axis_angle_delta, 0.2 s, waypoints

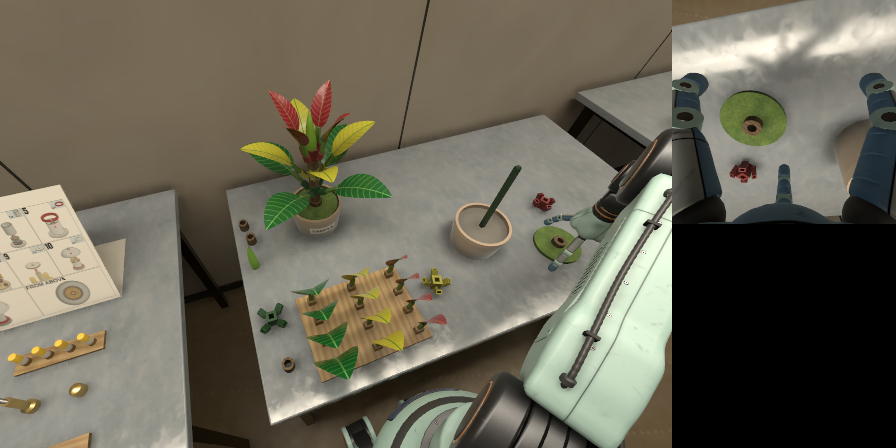R 257 -571 90, -1 1 -100, 63 78 0, 142, tips 0 -92 141, 79 46 141, -80 46 141. Base. Head -20 53. Camera 42 185 811, 57 -21 -80, -34 -94 0

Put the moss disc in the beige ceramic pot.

position: 0.2 1.6 -1.6; rotation: 0.94 -0.33 0.04 0.8; thumb: 0.0 0.0 0.0; index: 0.0 0.0 0.0; middle: 0.0 0.0 0.0
base: 0.0 0.0 0.0
